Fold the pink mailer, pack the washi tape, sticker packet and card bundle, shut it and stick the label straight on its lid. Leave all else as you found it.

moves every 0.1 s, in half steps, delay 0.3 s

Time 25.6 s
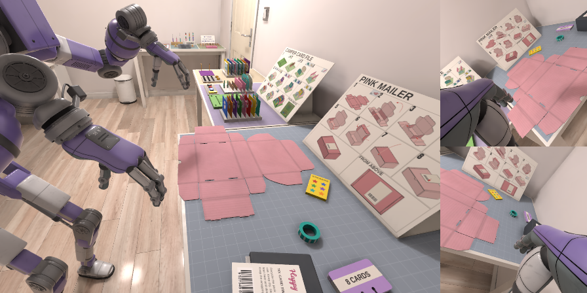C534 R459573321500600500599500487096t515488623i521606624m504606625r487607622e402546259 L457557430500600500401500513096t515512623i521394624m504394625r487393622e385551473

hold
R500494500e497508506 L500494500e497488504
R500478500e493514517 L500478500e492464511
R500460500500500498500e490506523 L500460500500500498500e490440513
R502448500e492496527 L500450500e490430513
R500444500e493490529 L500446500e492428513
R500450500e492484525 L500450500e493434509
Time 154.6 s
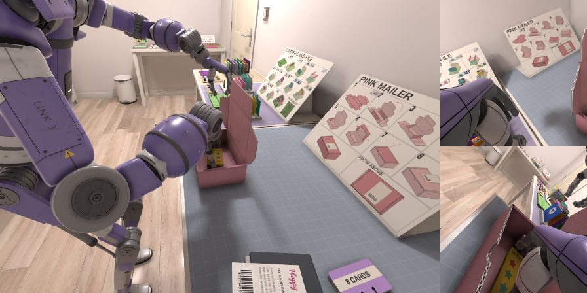C534 R497604390520598502491499600096t515489623i520604625m503602625r487603622e452562304 L503570450509596475400509498032t515477625i521430625m504430625r487429622e412518503

Ri501500500m500501500
Rt500505501i500496501m500498500
Rt500511503i500493502m500496501
Rt500517504i500490503m500494501
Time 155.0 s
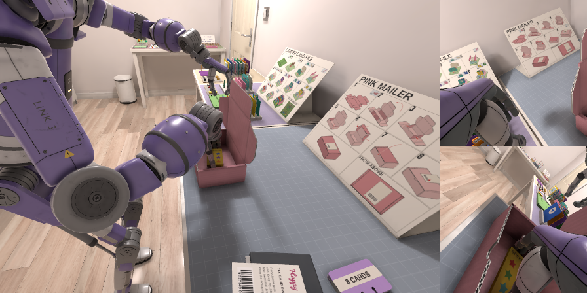C534 R497604390520598503491499600096t515488623i521605624m504604625r487604622e452562304 L503569450509596475400509498032t515477625i521430625m504430625r487429622e412518503

R500500498t500513503i500492502m500497501
R498474498t500506501i500496501m500499500
R498444498t501502501i500495501m500497500r500490500
R496416498t501497499i500500499m500498499
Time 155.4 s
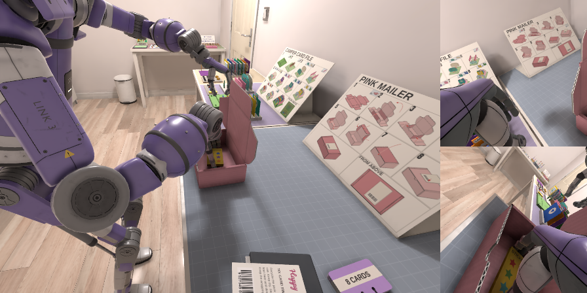C534 R497604390520598502491500600089t514497626i521601626m504600626r487604622e452562304 L503569450509596475400509498032t515477625i521430625m504430625r487429622e412518503

R492406492t501497499i500503499m500500499r500495500
R498424464496510504500t500501500i500502499m500502500r500505500
R506452432494520508500t499503501m500502501r500508500
R511478412491526510500t500495499i500510497m500508500r500512498
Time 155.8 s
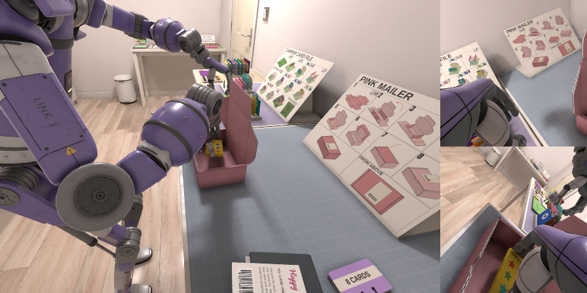C534 R496588389520598502491500600090t515492624i521597627m504598625r487595622e456558302 L503569450509596475400509498032t515477625i521430625m504430625r487429622e412518503

R515496405489528511500t500486495i500517493m500513496r500513495e475472441
R517502401489530511500t499483493i500519491m500514494r500514493e471470440
R515502401489530509500t500488494i500508495m500510495r500508495
R515502399489530509500i500507495
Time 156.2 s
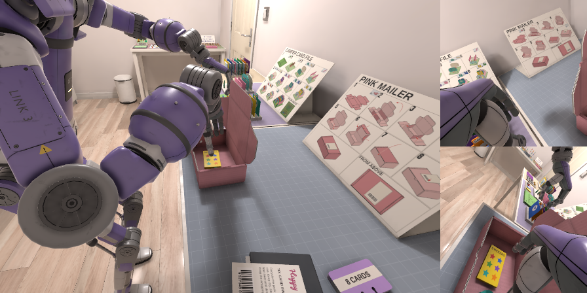C534 R498581371513599493509506599096t515488623i521605625m504607624r487609620e454552291 L503569450509596475400509498032t515477625i521430625m504430625r487429622e412518503

R517502401489530511500
R519502399489530511500
R525504403489530509500t500501499
R545504414487530509500t500501500
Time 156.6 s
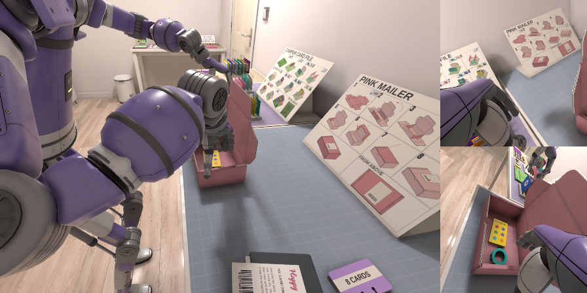C534 R501582348502599484531515594096t515476618i521615619m504617620r487617615e447542278 L503569450509596475400509498032t515477625i521430625m504430625r487429622e412518503

R564504421487532509500
R578504432490530507500
R583504438492530506500
R585506442494530502500
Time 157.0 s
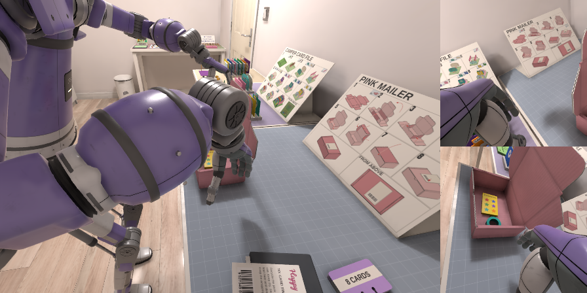C534 R509583328490597477551525583096t515477617i521616618m504617620r487617615e447536273 L503569450509596475400509498032t515477625i521430625m504430625r487429622e412518503

R589506445498530498500
R589508451505530490500
R590510455509530484500
R588510455511530483500
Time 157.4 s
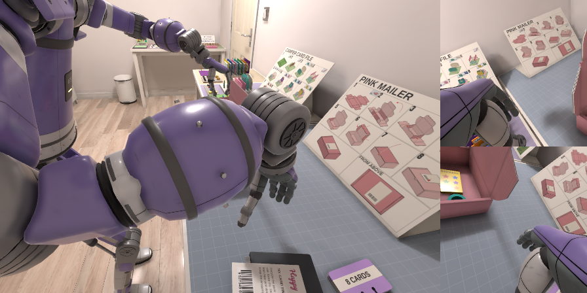C534 R528584315482595477567529568096t515477617i521616618m504617620r487617615e456537278 L503570450509596475400509498032t515477625i521430625m504430625r487429622e412518503

R588510455513530483500
R588510457511530483500
R588510457511530483500
R590510457511532483500
